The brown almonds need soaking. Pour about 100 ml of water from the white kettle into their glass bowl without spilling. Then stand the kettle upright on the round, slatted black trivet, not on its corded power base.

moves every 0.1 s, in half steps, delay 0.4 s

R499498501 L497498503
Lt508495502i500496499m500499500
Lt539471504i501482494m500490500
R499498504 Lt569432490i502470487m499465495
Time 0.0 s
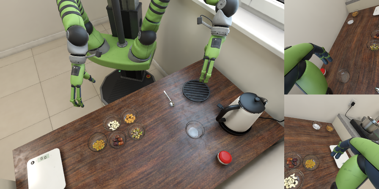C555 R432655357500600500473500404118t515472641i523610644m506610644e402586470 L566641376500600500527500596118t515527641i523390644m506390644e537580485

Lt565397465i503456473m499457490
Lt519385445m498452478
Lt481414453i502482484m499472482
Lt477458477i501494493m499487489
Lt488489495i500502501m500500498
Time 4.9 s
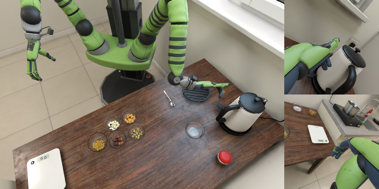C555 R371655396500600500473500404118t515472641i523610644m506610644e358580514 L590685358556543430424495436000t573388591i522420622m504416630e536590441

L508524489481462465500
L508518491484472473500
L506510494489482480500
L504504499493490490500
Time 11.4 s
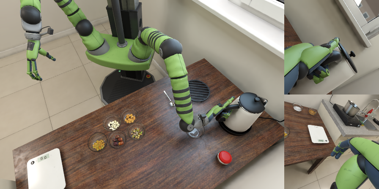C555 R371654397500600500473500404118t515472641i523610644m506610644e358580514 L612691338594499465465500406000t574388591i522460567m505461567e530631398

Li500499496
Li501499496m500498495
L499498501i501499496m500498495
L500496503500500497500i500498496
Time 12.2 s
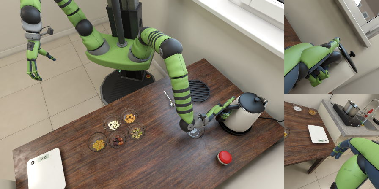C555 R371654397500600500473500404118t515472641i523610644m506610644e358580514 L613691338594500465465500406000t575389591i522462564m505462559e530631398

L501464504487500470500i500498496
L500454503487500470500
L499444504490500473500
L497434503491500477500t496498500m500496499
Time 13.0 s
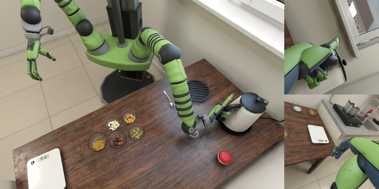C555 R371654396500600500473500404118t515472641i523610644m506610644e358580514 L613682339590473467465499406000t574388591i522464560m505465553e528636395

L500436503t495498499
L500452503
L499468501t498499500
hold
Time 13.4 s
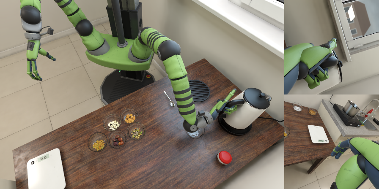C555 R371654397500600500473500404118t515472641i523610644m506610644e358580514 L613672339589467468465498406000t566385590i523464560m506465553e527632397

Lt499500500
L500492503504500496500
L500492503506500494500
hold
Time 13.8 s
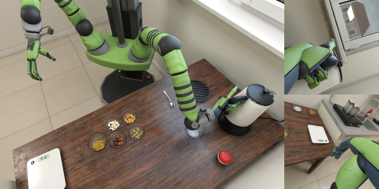C555 R371654397500600500473500404118t515472641i523610644m506610644e358580514 L613665339589467468465498406000t561383589i523464560m506465553e527627399

L500492503
L499490504507500496500
L492490506506502497500
L480488506506504497500
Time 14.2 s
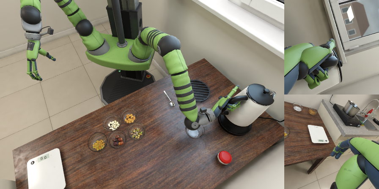C555 R371654396500600500473500404118t515472641i523610644m506610644e358580514 L613665339588466468465499406000t560383589i523464560m506465553e527627399

L465484510504508501500
L448482513506510503500
L428476519504514507500
L412474523504518507500
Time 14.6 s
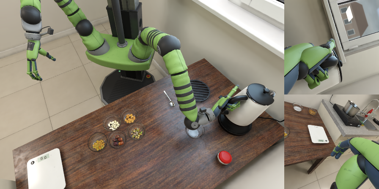C555 R371654396500600500473500404118t515472641i523610644m506610644e358580514 L613664339588466467465499407000t560383589i523464560m506465553e527627399

L396470526504522510500
L383468531504524513500
L376466532503526514500
L373466532503526514500
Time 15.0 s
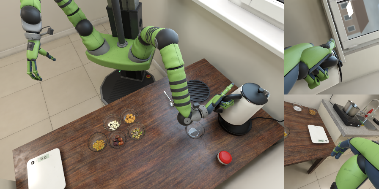C555 R371654397500600500473500404118t515472641i523610644m506610644e358580514 L604663341587469461459498409000t560383589i523464560m506465553e524621402

L373466532503526514500
L373466532504526513500
L372466533504526513500
L373468532504528513500
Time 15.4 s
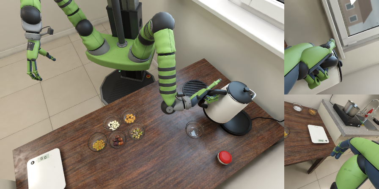C555 R371654397500600500473500404118t515472641i523610644m506610644e358580514 L587660344584476451448495415000t560383589i523464560m506465553e519607412

L373470532506528514500
L373474532506526514500
L372478533507526516500
L373482535509526514500
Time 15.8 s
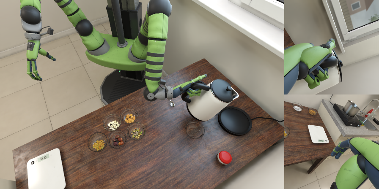C555 R371654397500600500473500404118t515472641i523610644m506610644e358580514 L564655348576484437435489425000t560383589i523464560m506465553e516596423

L373486535511526514500
L374490533513524515500
L373494535516524515500
L373496535516524515500
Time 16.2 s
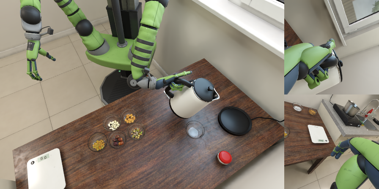C555 R371654397500600500473500404118t515472641i523610644m506610644e358580514 L542653352567492426426483435000t560383589i523464560m506465553e514589433

L374496536517526514500
L373498535518526515500
L373498535518526515500
L373498535517524517500
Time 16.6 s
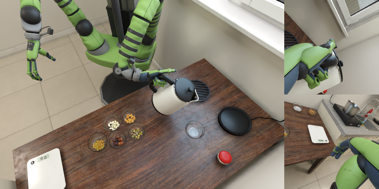C555 R371654397500600500473500404118t515472641i523610644m506610644e358580514 L524653356558501418420479444000t560383589i523464560m506465553e512586439

L376498535517524517500
L379498535517524517500
L386502533520524517500
L396504532523522517500
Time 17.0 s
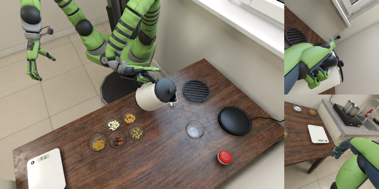C555 R371654397500600500473500404118t515472641i523610644m506610644e358580514 L500654362543513411414474455000t560383589i523463560m506465553e509583444

L408510530526520517500
L421512529527518518500
L432518526531516520500
L442520524533514521500
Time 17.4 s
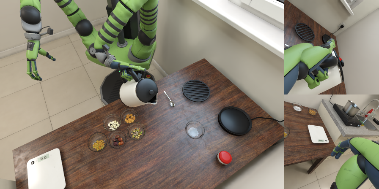C555 R371655397500600500473500404118t515472641i523610644m506610644e358580514 L480656366529524407412468464000t560383589i522463560m505465553e505582446

L452524523537510522500
L461526523538510521500
L465526521540510522500
L465526521540510522500
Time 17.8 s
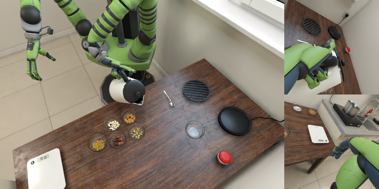C555 R371654397500600500473500404118t515472641i523610644m506610644e358580514 L467659370518536408412464468000t560383589i522463560m505464554e503582447

L466526520540510522500
L465528519540508522500
L469526517538508521500i501497498
L472524517535508518500
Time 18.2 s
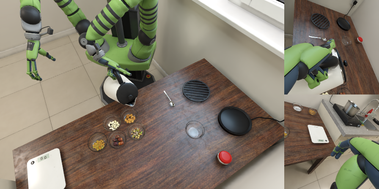C555 R371655397500600500473500404118t515472641i523610644m506610644e358580514 L458666374506555417416458466000t561383589i522463559m505464554e505581448

L476518516531508517500t502500500
L479512513526506514500t505502501
L487508510521504510500t508503502
L492504509518504507500t510504502
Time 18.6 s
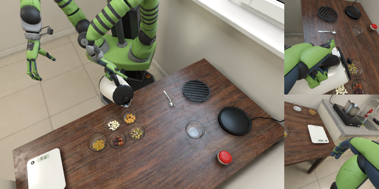C555 R371655397500600500473500404118t515472641i523610644m506610644e358580514 L452672377495569428420454462000t561383589i522464559m505464555e506582447

L496500507t508504502
hold
hold
hold
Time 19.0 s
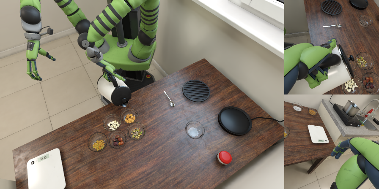C555 R371654397500600500473500404118t515472641i523610644m506610644e358580514 L448676379487576436422453459000t567385590i522464559m505463556e507582446

L501492504507500501500
hold
hold
hold
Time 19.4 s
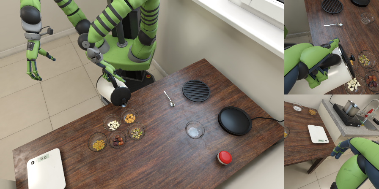C555 R371654397500600500473500404118t515472641i523610644m506610644e358580514 L448677379485577438422453459000t573388591i522464559m505463556e508582445

hold
hold
hold
hold
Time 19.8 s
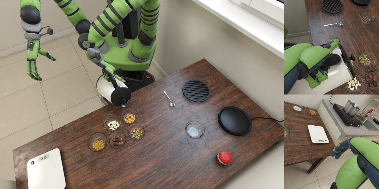C555 R371654397500600500473500404118t515472641i523610644m506610644e358580514 L448677379485578439422452459000t573388592i522464559m505463556e508582445

hold
hold
hold
hold
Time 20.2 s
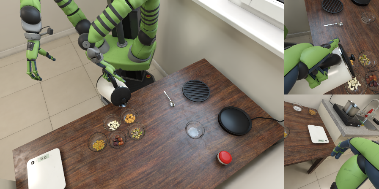C555 R371655397500600500473500404118t515472641i523610644m506610644e358580514 L448677379485578439422452459000t573388592i522464559m505463556e508582445

hold
hold
hold
hold
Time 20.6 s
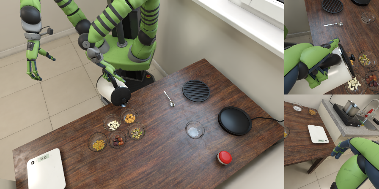C555 R371655397500600500473500404118t515472641i523610644m506610644e358580514 L448677379485578439422452459000t573388592i522464559m505463556e508582446

L503494503507500501500
L503494500509500503500
L506496497511500503500
L508498494514502506500
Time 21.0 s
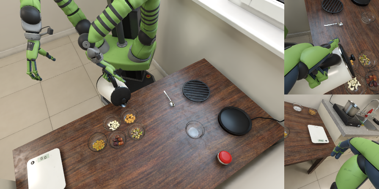C555 R371655397500600500473500404118t515472641i523610644m506610644e358580514 L448677379485578439422452459000t573388592i522464559m505463556e508582446

L510500493516502507500
L510500493516502507500
L507500493514502506500
L506498497
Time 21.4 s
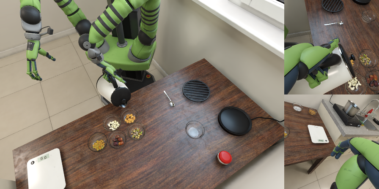C555 R371654397500600500473500404118t515472641i523610644m506610644e358580514 L448677379483578440423452458000t573388592i522464559m505463556e508583445

hold
hold
L503492503
hold
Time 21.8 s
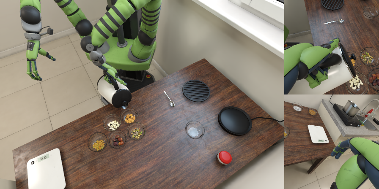C555 R371654397500600500473500404118t515472641i523610644m506610644e358580514 L449679377479581444424451457000t573388592i522464559m505463556e510583445

hold
hold
hold
hold
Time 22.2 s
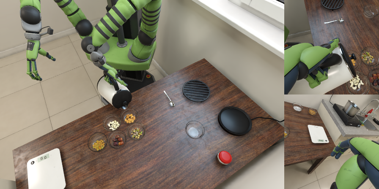C555 R371654397500600500473500404118t515472641i523610644m506610644e358580514 L449679377479581445425451456000t573388592i522464559m505463556e510583445

hold
hold
hold
hold
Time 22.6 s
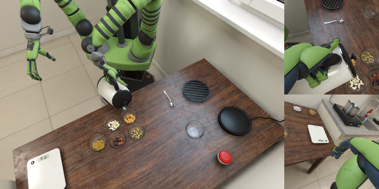C555 R371654397500600500473500404118t515472641i523610644m506610644e358580514 L449679377479581445425451456000t573388592i522464559m505463556e510583444

hold
L501492504507500501500
L503494503510500501500
L504496499513502504500
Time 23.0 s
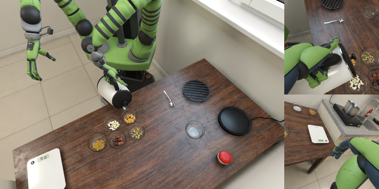C555 R371654397500600500473500404118t515472641i523610644m506610644e358580514 L449679377479581445425451456000t573388592i522464559m505463556e510583444

L506498497514502506500
hold
L503496500511500503500
hold
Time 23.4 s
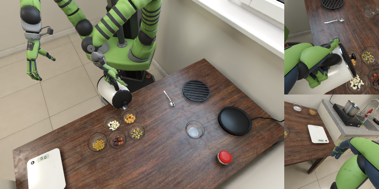C555 R371654397500600500473500404118t515472641i523610644m506610644e358580514 L449679377478581446425451456000t573388592i522464558m505463556e511583444

L503492503
hold
hold
L501492504
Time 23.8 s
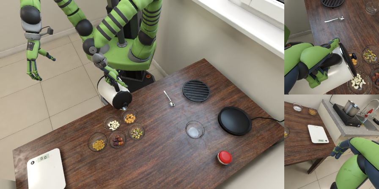C555 R371654397500600500473500404118t515472641i523610644m506610644e358580514 L449680376476582449426450455000t573388592i522464559m505463556e511583444

hold
hold
hold
hold
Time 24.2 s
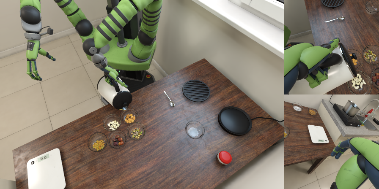C555 R371654397500600500473500404118t515472641i523610644m506610644e358580514 L450680376476583449426451455000t573388592i522464559m505463556e511583444

hold
hold
hold
hold
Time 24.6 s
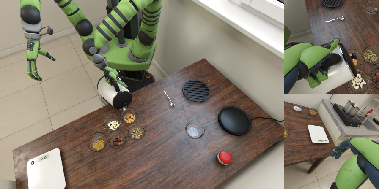C555 R371654397500600500473500404118t515472641i523610644m506610644e358580514 L449680376476583449426451455000t573388592i522464558m505463556e511583444

hold
hold
L504494499513500504500
L508494494520502508500
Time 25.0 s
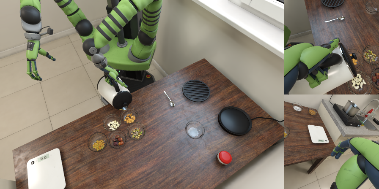C555 R371654397500600500473500404118t515472641i523610644m506610644e358580514 L449680376476583449426451455000t573388592i522464558m505463556e511583444

L511492489523502511500
L511486489523502511500
L510486493517502508500
hold
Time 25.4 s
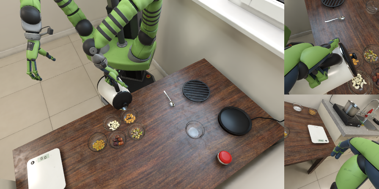C555 R371654397500600500473500404118t515472641i523610644m506610644e358580514 L449681376475583451426451454000t573388591i522464559m505463556e511584444

L503490503
hold
hold
hold
